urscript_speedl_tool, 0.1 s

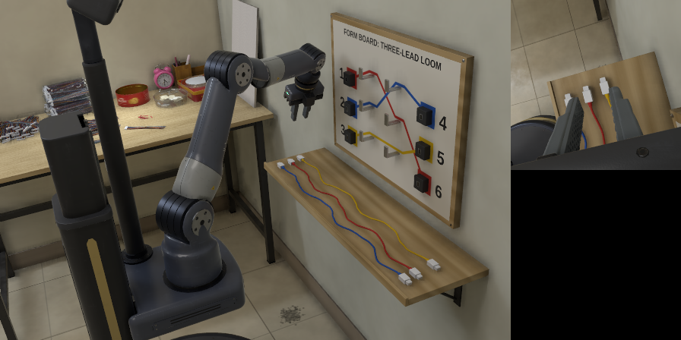R 79 678 1684, -16 91 38, 92 0 39, 30. Base. Camera 844, -4 45 89, 100 9 0

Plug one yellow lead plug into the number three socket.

speedl(in_tool([-0.032, 0.002, 0.071, 0.00, 0.00, 0.00]), a=5)
rq_move(186)
set_base([0.000, 0.000, 0.00])
